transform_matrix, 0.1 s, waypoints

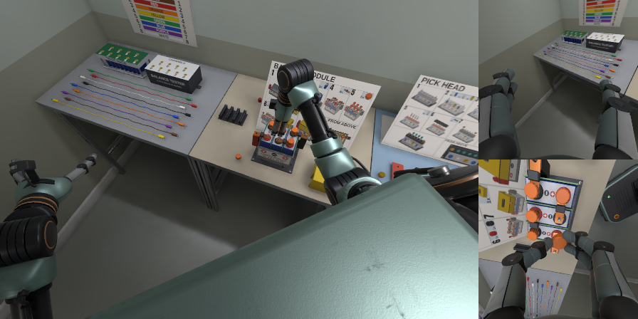R 511 -341 211, 11 -1 -99, -84 54 -10, 15, tips 0 -16 146, 12 14 146, -12 16 147. L 530 282 348, 93 4 -37, -5 -97 -25, 126, tips 0 75 145, 12 -74 147, -12 -74 147. Base. Camera 116 -27 801, 47 -20 -86, -39 -92 0
right matrix: -0.538 -0.836 0.106 0.511 -0.842 0.540 -0.012 -0.341 -0.047 -0.096 -0.994 0.211; gripper: 0.015; thumb: 0.000 -0.016 0.146; index: 0.012 0.014 0.146; middle: -0.012 0.016 0.147
left matrix: 0.367 -0.055 0.929 0.530 -0.255 -0.966 0.044 0.282 0.895 -0.253 -0.368 0.348; gripper: 0.126; thumb: 0.000 0.075 0.145; index: 0.012 -0.074 0.147; middle: -0.012 -0.074 0.147
base: 0.000 0.000 0.000

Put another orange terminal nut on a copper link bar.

right matrix: -0.245 -0.970 0.000 0.507 -0.970 0.245 0.004 -0.356 -0.004 0.001 -1.000 0.175; gripper: 0.000; thumb: 0.000 -0.007 0.142; index: 0.012 0.008 0.144; middle: -0.012 0.007 0.144
left matrix: 0.373 -0.055 0.926 0.531 -0.256 -0.966 0.046 0.282 0.892 -0.254 -0.374 0.348
